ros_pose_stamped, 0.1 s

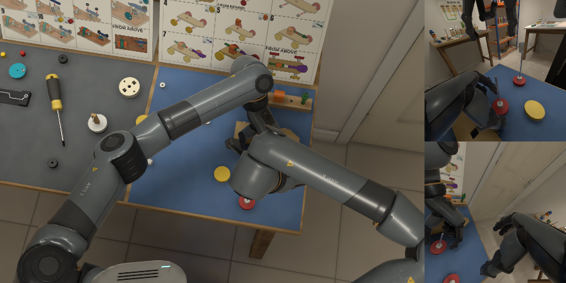R 434 -158 154, 0 0 -100, 65 -76 0, 79, tips 17 -1 124, 28 94 125, 6 95 125, -13 40 67. L 509 -76 25, -43 20 -88, 38 93 2, 32, tips 17 -13 123, 26 -79 125, 6 -44 74, -13 -40 66. Camera 51 -93 1289, 35 9 -93, 25 -97 0
right_pose: {position: {x: 0.4339, y: -0.1579, z: 0.1543}, orientation: {x: 0.939, y: 0.344, z: 0.001, w: 0.001}}
right_gripper: {position: 0.0788}
right_thumb: {thumb_x: 0.0171, thumb_y: -0.0008, thumb_z: 0.1235}
right_index: {index_x: 0.0279, index_y: 0.0944, index_z: 0.1248}
right_middle: {middle_x: 0.0056, middle_y: 0.0946, middle_z: 0.1246}
right_ring: {ring_x: -0.0131, ring_y: 0.0398, ring_z: 0.0671}
left_pose: {position: {x: 0.5091, y: -0.0756, z: 0.0255}, orientation: {x: -0.183, y: -0.953, z: -0.058, w: 0.236}}
left_gripper: {position: 0.0321}
left_thumb: {thumb_x: 0.0166, thumb_y: -0.0128, thumb_z: 0.1233}
left_index: {index_x: 0.0265, index_y: -0.0790, index_z: 0.1250}
left_middle: {middle_x: 0.0056, middle_y: -0.0438, middle_z: 0.0744}
left_ring: {ring_x: -0.0131, ring_y: -0.0404, ring_z: 0.0662}

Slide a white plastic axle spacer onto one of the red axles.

right_pose: {position: {x: 0.4337, y: -0.1579, z: 0.1544}, orientation: {x: 0.939, y: 0.343, z: 0.001, w: 0.001}}
right_gripper: {position: 0.0791}
right_thumb: {thumb_x: 0.0169, thumb_y: -0.0011, thumb_z: 0.1231}
right_index: {index_x: 0.0280, index_y: 0.0944, index_z: 0.1248}
right_middle: {middle_x: 0.0056, middle_y: 0.0944, middle_z: 0.1246}
right_ring: {ring_x: -0.0129, ring_y: 0.0398, ring_z: 0.0670}
left_pose: {position: {x: 0.5097, y: -0.0743, z: 0.0580}, orientation: {x: -0.186, y: -0.955, z: -0.054, w: 0.224}}
left_gripper: {position: 0.0324}
left_thumb: {thumb_x: 0.0165, thumb_y: -0.0130, thumb_z: 0.1233}
left_index: {index_x: 0.0269, index_y: -0.0787, index_z: 0.1250}
left_middle: {middle_x: 0.0056, middle_y: -0.0438, middle_z: 0.0746}
left_ring: {ring_x: -0.0132, ring_y: -0.0404, ring_z: 0.0664}
